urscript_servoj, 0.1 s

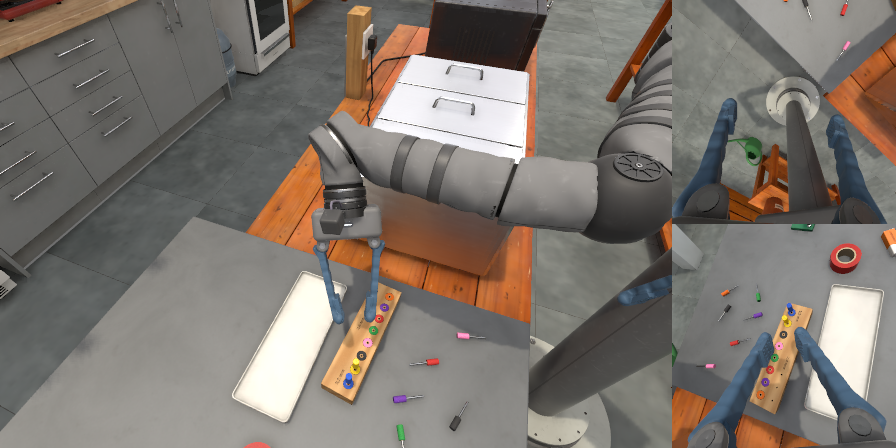R joints 85 -20 93 83 73 140 11, 640 -283 112, 28 58 -77, 84 -53 -9, 30. L joints 105 19 -87 108 -111 113 -150, 416 0 237, 0 0 -100, -38 -93 0, 124. Camera 804 -82 607, -36 -56 -75, -84 54 0
servoj([1.4866, -0.3487, 1.6201, 1.4444, 1.2705, 2.4359, 0.2000]) # right
rq_move(193) # right
servoj([1.8372, 0.3342, -1.5239, 1.8844, -1.9399, 1.9784, -2.6177]) # left
rq_move(0) # left

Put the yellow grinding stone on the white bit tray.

servoj([1.4780, -0.3329, 1.6825, 1.4261, 1.3568, 2.3939, 0.0724]) # right
